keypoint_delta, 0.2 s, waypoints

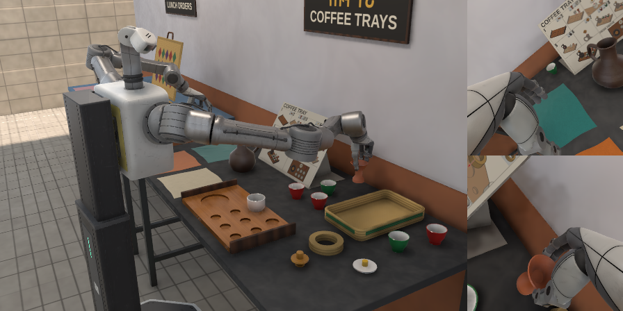R 471 705 1691, 1 100 -1, 62 0 79, 48, tips 13 16 134, 26 80 135, 7 81 135, -11 46 60. L -190 605 2127, 0 100 0, -92 0 -40, 85, tips 10 0 134, 25 -102 135, 7 -102 135, -11 -43 71. Base. Camera 828, -1 36 93, 100 4 0

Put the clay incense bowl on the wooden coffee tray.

R480470480509500511491500489t500508499i499495500m500497499r500500500 L500500500496500499505501501t500500500i500500500m500501500r500500500 B500500500
